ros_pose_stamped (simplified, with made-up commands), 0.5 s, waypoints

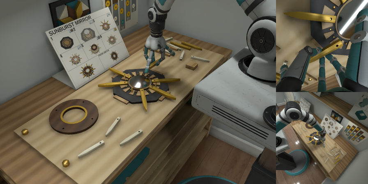R 592 -141 85, 0 0 -100, 100 5 0, 19, tips 0 -15 148, 113 -36 129, 10 16 148, -11 16 148, -113 -37 129. Base. Camera -91 704 743, 54 -57 -62, -72 -69 1
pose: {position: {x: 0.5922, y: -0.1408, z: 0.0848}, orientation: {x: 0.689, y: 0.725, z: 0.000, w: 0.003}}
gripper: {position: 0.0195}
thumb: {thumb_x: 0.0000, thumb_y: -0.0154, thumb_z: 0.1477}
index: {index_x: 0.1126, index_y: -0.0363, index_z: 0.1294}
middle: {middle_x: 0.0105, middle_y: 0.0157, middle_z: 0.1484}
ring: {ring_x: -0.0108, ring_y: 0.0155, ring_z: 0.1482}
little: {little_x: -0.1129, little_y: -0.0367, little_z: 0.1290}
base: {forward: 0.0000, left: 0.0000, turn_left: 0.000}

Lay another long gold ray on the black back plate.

pose: {position: {x: 0.5880, y: -0.1339, z: 0.0820}, orientation: {x: 0.667, y: 0.745, z: 0.000, w: -0.001}}
gripper: {position: 0.0044}
thumb: {thumb_x: 0.0000, thumb_y: -0.0124, thumb_z: 0.1464}
index: {index_x: 0.1127, index_y: -0.0371, index_z: 0.1290}
middle: {middle_x: 0.0098, middle_y: 0.0135, middle_z: 0.1476}
ring: {ring_x: -0.0100, ring_y: 0.0133, ring_z: 0.1474}
little: {little_x: -0.1131, little_y: -0.0367, little_z: 0.1293}
